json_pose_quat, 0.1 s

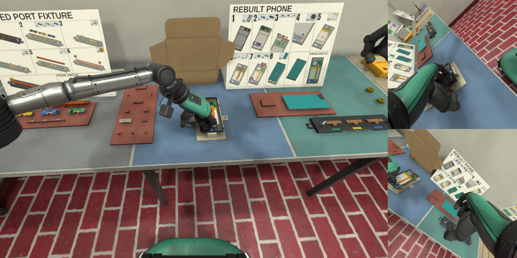R 434 -358 290, -1 0 -100, 98 17 -1, 24, tips 17 20 106, 16 73 108, 6 44 74, -10 40 66, -21 39 59. L 494 -10 31, -1 7 -100, -3 100 7, 21, tips 16 -21 106, 17 -72 107, 6 -44 74, -9 -40 66, -21 -39 59. Base. Head 0 45. Camera 140 0 495, 60 0 -80, 0 -100 0
{"right": {"position": [0.434, -0.358, 0.290], "rotation": [0.004, -0.643, -0.766, 0.002], "gripper": 0.024, "thumb": [0.017, 0.020, 0.106], "index": [0.016, 0.073, 0.108], "middle": [0.006, 0.044, 0.074], "ring": [-0.010, 0.040, 0.066], "little": [-0.021, 0.039, 0.059]}, "left": {"position": [0.494, -0.010, 0.031], "rotation": [0.003, 0.013, -0.999, -0.034], "gripper": 0.021, "thumb": [0.016, -0.021, 0.106], "index": [0.017, -0.072, 0.107], "middle": [0.006, -0.044, 0.074], "ring": [-0.009, -0.040, 0.066], "little": [-0.021, -0.039, 0.059]}, "base": [0.000, 0.000, 0.000], "head": [0.000, 0.785]}

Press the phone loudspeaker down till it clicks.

{"right": {"position": [0.434, -0.358, 0.291], "index": [0.016, 0.074, 0.108]}, "left": {"position": [0.494, -0.010, 0.021], "gripper": 0.022, "middle": [0.007, -0.044, 0.073]}, "head": [0.001, 0.783]}
